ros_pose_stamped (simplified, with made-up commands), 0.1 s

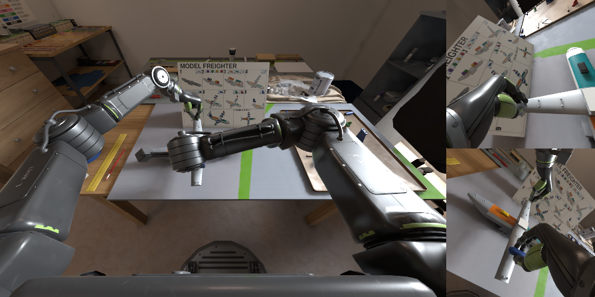R 393 93 110, 2 1 -100, 100 3 2, 12, tips 14 32 124, 23 58 126, 6 60 125, -10 43 56, -22 42 51. L 648 125 115, 1 -1 -100, -52 85 -1, 0, tips 15 -41 124, 24 -50 125, 6 -50 125, -10 -41 60, -22 -40 55. Base. Head 0 49. Camera 101 1 535, 65 0 -76, 0 -100 0
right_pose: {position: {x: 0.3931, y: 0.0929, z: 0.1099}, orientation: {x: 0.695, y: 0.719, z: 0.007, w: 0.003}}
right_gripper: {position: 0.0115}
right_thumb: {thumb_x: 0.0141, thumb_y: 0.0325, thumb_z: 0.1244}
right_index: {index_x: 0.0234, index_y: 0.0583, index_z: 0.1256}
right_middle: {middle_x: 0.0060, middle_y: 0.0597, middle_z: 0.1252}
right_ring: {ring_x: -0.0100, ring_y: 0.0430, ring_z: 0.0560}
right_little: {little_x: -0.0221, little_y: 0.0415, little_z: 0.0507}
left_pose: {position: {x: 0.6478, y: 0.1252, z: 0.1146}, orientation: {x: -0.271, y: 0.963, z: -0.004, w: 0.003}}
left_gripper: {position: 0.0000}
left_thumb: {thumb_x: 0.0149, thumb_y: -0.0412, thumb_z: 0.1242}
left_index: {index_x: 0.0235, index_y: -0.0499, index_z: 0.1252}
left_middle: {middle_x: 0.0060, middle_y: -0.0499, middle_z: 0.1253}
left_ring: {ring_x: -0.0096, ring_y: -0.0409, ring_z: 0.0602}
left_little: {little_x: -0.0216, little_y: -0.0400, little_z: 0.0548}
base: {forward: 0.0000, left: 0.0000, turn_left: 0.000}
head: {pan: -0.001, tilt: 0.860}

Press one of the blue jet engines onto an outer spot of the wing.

right_pose: {position: {x: 0.3933, y: 0.0925, z: 0.1103}, orientation: {x: 0.694, y: 0.720, z: 0.007, w: 0.003}}
right_gripper: {position: 0.0000}
right_thumb: {thumb_x: 0.0161, thumb_y: 0.0448, thumb_z: 0.1205}
right_index: {index_x: 0.0224, index_y: 0.0512, index_z: 0.1233}
right_middle: {middle_x: 0.0060, middle_y: 0.0548, middle_z: 0.1230}
right_ring: {ring_x: -0.0103, ring_y: 0.0425, ring_z: 0.0558}
right_little: {little_x: -0.0218, little_y: 0.0415, little_z: 0.0506}
left_pose: {position: {x: 0.6480, y: 0.1244, z: 0.1145}, orientation: {x: -0.271, y: 0.963, z: -0.004, w: 0.003}}
left_thumb: {thumb_x: 0.0152, thumb_y: -0.0453, thumb_z: 0.1231}
left_index: {index_x: 0.0229, index_y: -0.0477, index_z: 0.1243}
left_middle: {middle_x: 0.0062, middle_y: -0.0479, middle_z: 0.1243}
left_ring: {ring_x: -0.0097, ring_y: -0.0410, ring_z: 0.0600}
left_little: {little_x: -0.0212, little_y: -0.0400, little_z: 0.0550}
